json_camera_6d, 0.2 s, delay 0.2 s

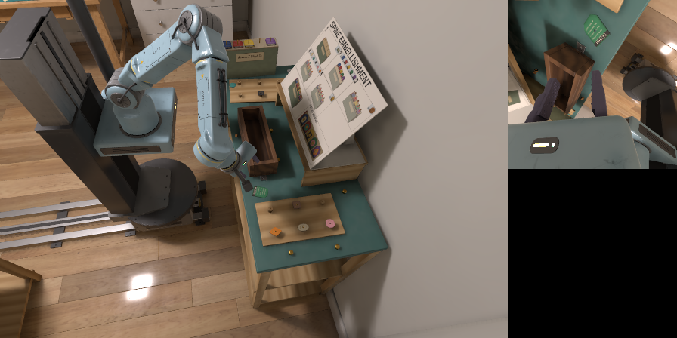R -31 15 893, 38 36 85, -65 76 -4, 52. Base. Camera 1670, 4 -55 -83
{"arm": {"position": [-0.031, 0.015, 0.893], "rotation": [0.660, 0.541, -0.521, -0.651, 0.759, -0.035], "gripper": 0.052}, "base": [0.000, 0.000, 0.000]}

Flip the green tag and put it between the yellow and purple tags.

{"arm": {"position": [-0.028, 0.024, 0.897], "rotation": [0.776, 0.441, -0.451, -0.566, 0.802, -0.190], "gripper": 0.052}, "base": [0.000, 0.000, 0.000]}
